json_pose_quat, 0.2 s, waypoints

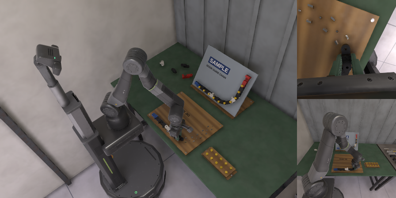R 272 -361 38, 0 0 -100, -92 -38 0, 21. Base. Camera -204 -1047 1393, 29 59 -76, 80 -59 -15
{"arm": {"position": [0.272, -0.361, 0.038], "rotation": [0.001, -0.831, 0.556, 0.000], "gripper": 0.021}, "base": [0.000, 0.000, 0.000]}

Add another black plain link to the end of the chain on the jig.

{"arm": {"position": [0.272, -0.361, 0.033], "gripper": 0.012}}
